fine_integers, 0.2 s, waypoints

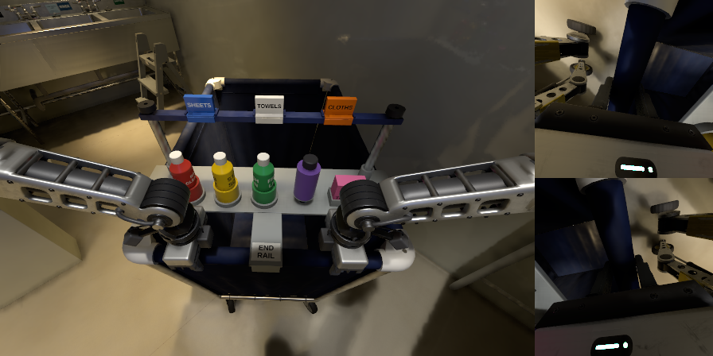R 318 -133 5, 0 -1 -100, -100 -4 1, 39. L 311 166 5, 2 -2 -100, 100 4 2, 38. Base. Head 3 47. Camera 119 4 479, 68 4 -73, 5 -100 0
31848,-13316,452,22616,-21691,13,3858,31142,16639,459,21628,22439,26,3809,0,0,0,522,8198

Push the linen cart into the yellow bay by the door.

35174,-13000,502,24337,-19883,-19,0,29123,16371,459,19811,24332,-98,48,10,-22,1,528,8197
